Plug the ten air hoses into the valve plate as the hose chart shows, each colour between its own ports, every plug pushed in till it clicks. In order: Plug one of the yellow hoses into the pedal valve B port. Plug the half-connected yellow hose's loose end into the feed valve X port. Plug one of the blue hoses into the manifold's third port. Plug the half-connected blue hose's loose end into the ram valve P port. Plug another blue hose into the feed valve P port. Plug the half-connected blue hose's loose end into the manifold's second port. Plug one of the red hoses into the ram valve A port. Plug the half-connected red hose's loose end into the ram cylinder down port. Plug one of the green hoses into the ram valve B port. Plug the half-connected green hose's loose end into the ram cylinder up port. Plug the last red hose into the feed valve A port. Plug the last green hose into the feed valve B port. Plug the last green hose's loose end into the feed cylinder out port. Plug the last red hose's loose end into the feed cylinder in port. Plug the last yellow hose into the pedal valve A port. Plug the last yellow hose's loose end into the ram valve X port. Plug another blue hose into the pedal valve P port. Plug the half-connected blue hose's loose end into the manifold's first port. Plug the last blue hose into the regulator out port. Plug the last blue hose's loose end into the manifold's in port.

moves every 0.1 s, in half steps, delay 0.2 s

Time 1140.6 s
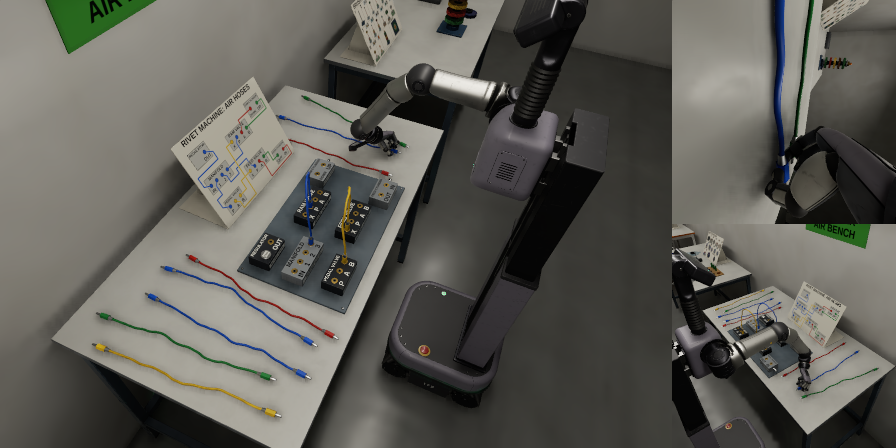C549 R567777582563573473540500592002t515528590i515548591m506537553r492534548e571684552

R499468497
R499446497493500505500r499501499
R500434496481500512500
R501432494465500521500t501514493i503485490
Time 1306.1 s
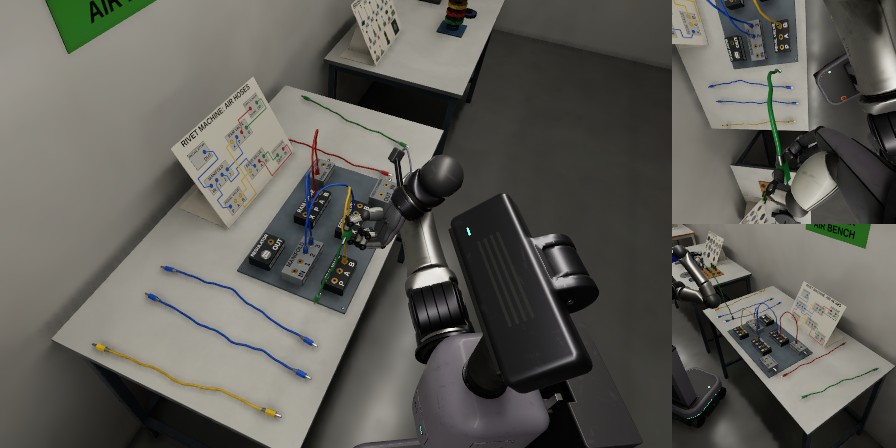C549 R512658384403513479515599493003t514528590i515548592m506539551r492537546e553689433

B497496500
B493488500
B488478500
B483470500
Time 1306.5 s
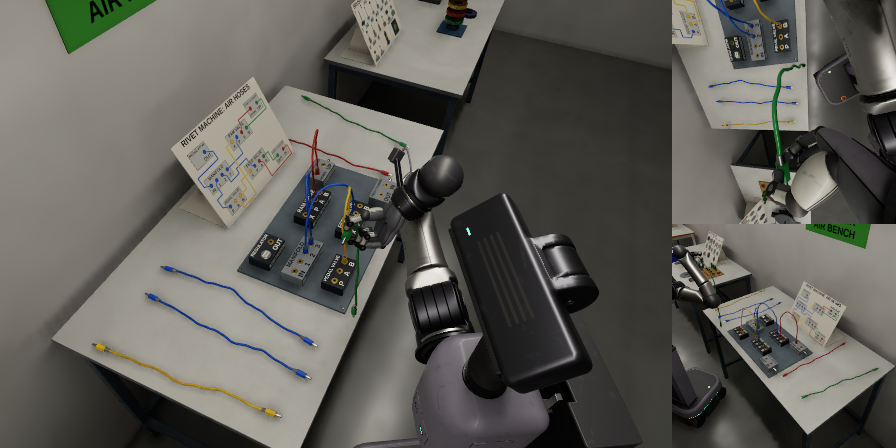C549 R512658385403513479515599493002t514528590i515548592m506538552r492537547e554689435

B478463500
B475456499
B472450499
B469445500
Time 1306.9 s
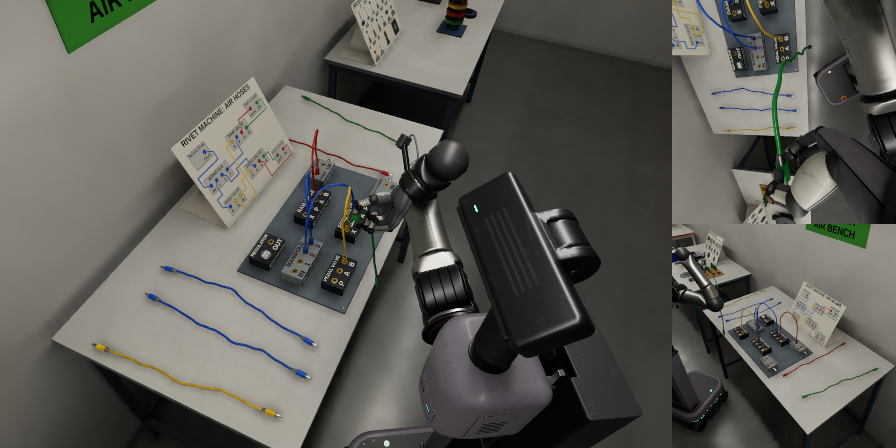C549 R518658399403513479515599493002t514528590i515548592m506538552r492537547e561689451

B466442500
B464439500
B463437499
B464437499
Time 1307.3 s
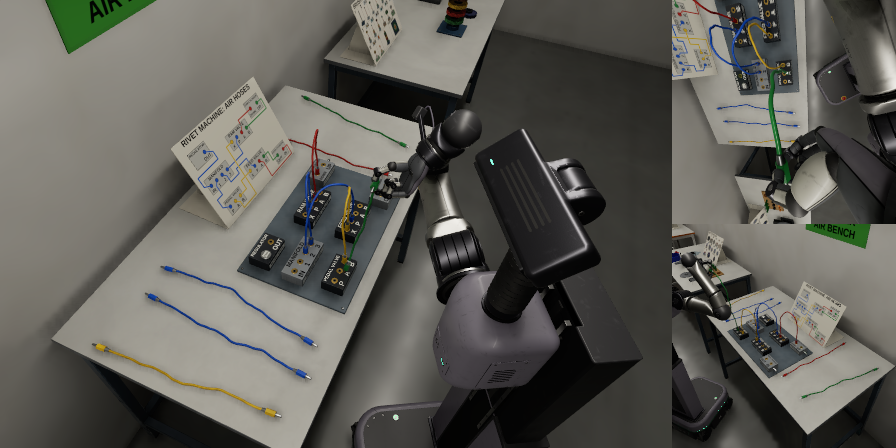C549 R529658423403513479515599493002t514528590i515548592m506538552r492537547e572689476

B465438500
B466440500
B467443500
B470448499
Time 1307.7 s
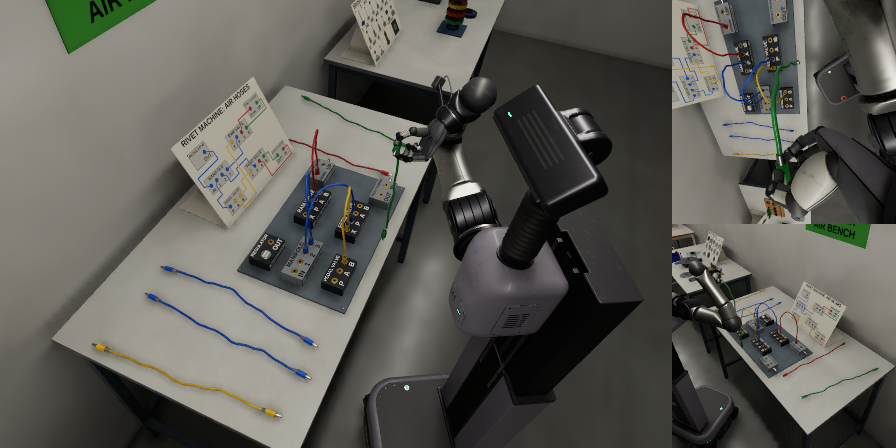C549 R542658451403513479515599493002t514528590i515548592m506538552r492537547e584689503

B473454500
B477460500
B481467500
B486475500
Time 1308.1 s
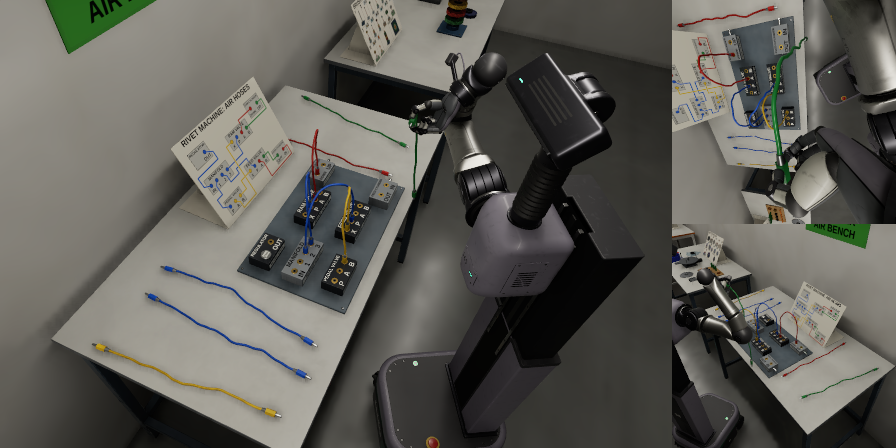C549 R552658473403513479515599493002t514528590i515548592m506538552r492537547e594688524

B491484500
B496492500
hold
hold
